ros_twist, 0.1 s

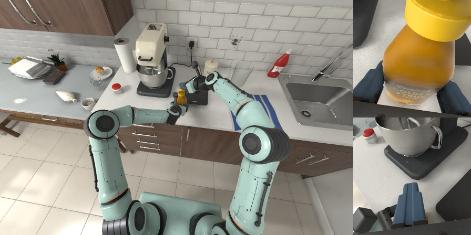R 585 63 205, 48 65 -59, 81 -59 0, 0. L 577 63 58, 84 -13 -53, -15 -99 0, 74. Camera 27 11 700, 57 8 -82, 15 -99 0

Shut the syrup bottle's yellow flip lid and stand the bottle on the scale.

right_twist: {linear: {x: -0.013, y: -0.002, z: -0.043}, angular: {x: 0.00, y: 0.00, z: 0.00}}
right_gripper: {position: 0.000}
left_twist: {linear: {x: 0.000, y: 0.000, z: 0.000}, angular: {x: 0.00, y: 0.00, z: 0.00}}
left_gripper: {position: 0.068}
